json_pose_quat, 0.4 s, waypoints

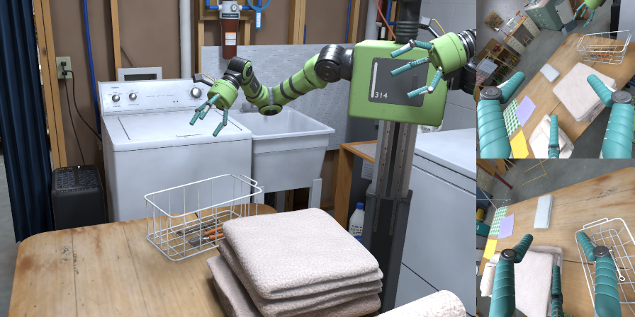R 391 -507 426, 74 -17 -65, -28 -96 -6, 79. L 418 24 620, 33 -83 -45, -94 -32 -11, 102. Camera 1559 140 789, -86 -39 -33, -42 91 2
{"right": {"position": [0.391, -0.507, 0.426], "rotation": [0.031, 0.897, -0.139, 0.419], "gripper": 0.079}, "left": {"position": [0.418, 0.024, 0.620], "rotation": [0.268, 0.674, -0.520, 0.451], "gripper": 0.102}}

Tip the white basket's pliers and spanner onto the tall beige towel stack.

{"right": {"position": [0.364, -0.497, 0.310], "rotation": [0.052, 0.914, -0.200, 0.349], "gripper": 0.074}}
